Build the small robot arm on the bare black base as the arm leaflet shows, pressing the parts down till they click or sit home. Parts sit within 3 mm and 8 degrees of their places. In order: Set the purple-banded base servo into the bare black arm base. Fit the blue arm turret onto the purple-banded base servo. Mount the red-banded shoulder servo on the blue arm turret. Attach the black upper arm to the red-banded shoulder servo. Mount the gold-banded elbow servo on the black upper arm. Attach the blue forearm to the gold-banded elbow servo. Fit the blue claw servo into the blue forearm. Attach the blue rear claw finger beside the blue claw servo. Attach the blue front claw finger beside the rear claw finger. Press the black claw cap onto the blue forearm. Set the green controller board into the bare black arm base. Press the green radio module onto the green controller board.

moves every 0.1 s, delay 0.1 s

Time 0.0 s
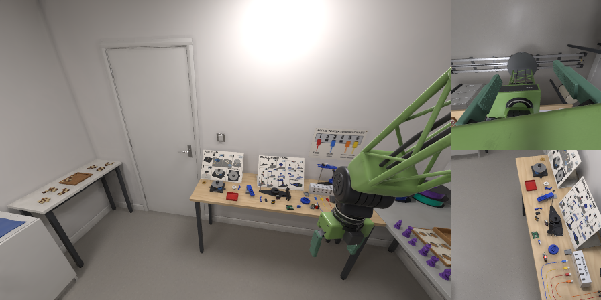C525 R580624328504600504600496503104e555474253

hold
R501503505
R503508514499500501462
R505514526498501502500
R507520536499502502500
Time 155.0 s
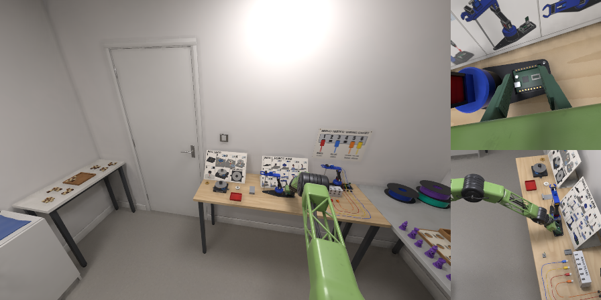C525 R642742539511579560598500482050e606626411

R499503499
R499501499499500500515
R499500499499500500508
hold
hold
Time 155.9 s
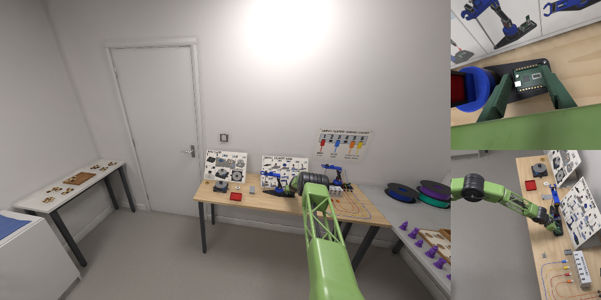C525 R642742538511580559598500482058e606625410

hold
hold
R500497499
R501493499
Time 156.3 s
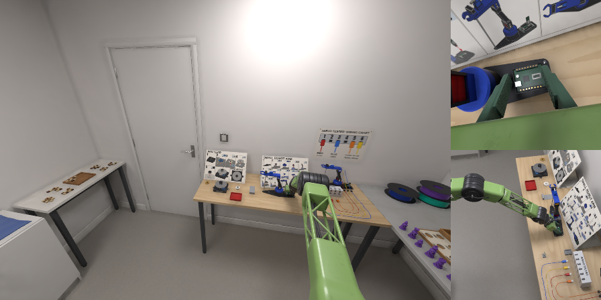C525 R642742538511580559598500482058e606625410

R504488496
R508486492500500500492
R517486483
R526488474
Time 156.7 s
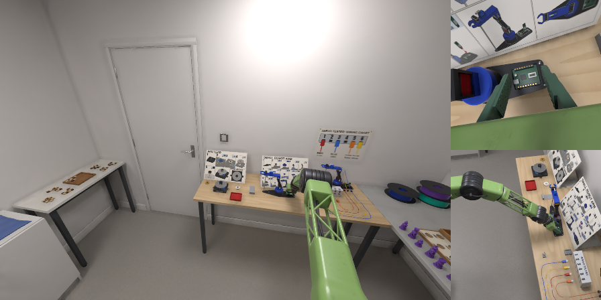C525 R645736535511580559598500482054e607620409

R532492467
R533493466501500500500
R533495466
R534495465
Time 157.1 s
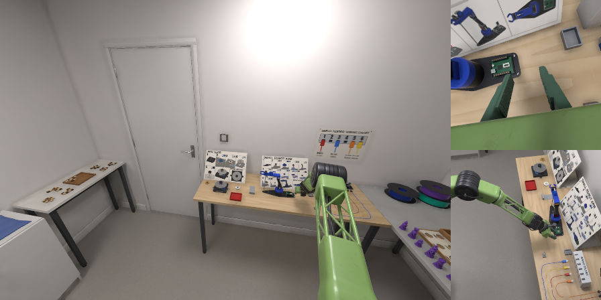C525 R658733522511579560598500482050e616608404

R534496464
R533496465500500500500
R532496466
R529496470
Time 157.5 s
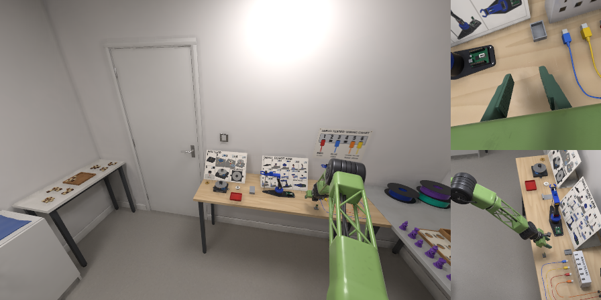C525 R673731506512579560598500481050e627600396

R521497478500500500500
R514499485
R507500492
R502500497
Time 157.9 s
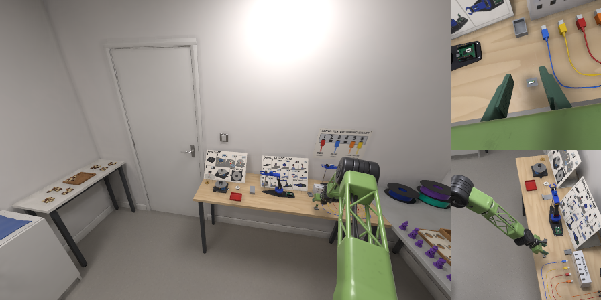C525 R681730498512579560598500481050e635596391

hold
hold
R500502500500500500475
R501505500
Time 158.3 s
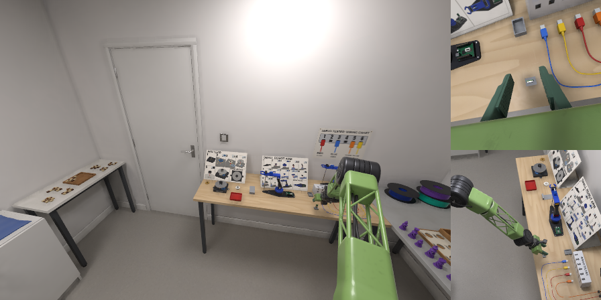C525 R681730497512579560598500481050e635595391

R501509500
R501512500
R500515500
R500517500
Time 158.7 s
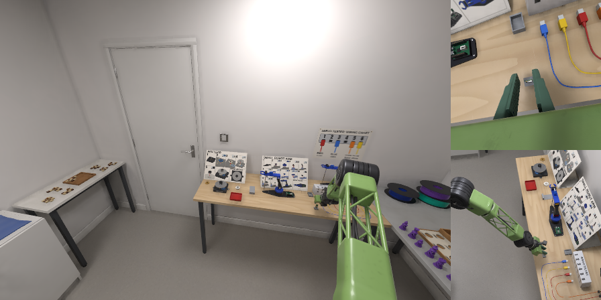C525 R682735497511579560598500481025e636600392

R501515501
R501513501
R500509500
R500506500
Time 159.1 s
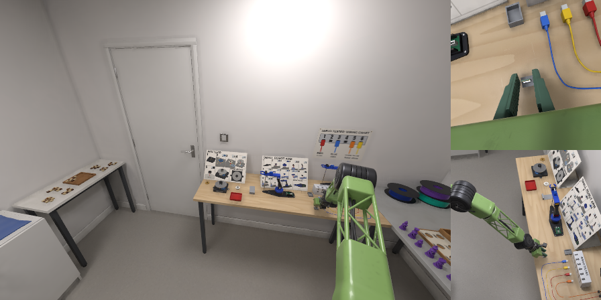C525 R682740497511579560598500481025e636604392

hold
hold
hold
R500500500500500500475
hold
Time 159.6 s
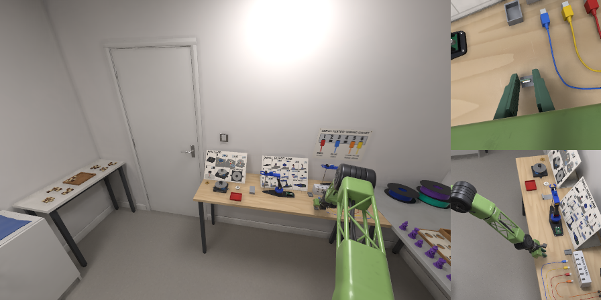C525 R682741497512579560598500481025e637605393

hold
hold
hold
hold
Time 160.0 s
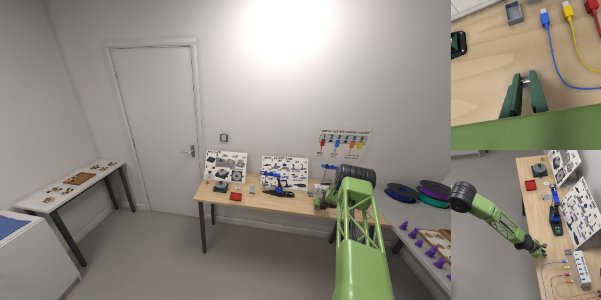C525 R682741497512579560598500481015e637605393

hold
hold
R500496500
R499492500
R498487502
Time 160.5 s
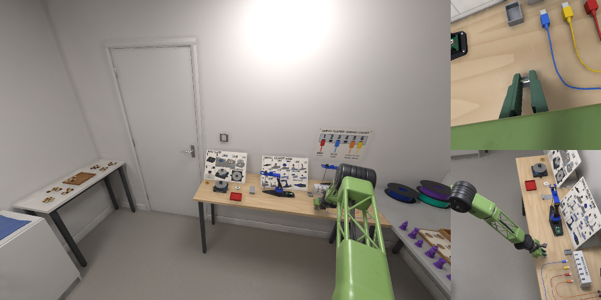C525 R682740497512579560598500481014e637605393

R495484506
R487484515
R478487525
R472492532
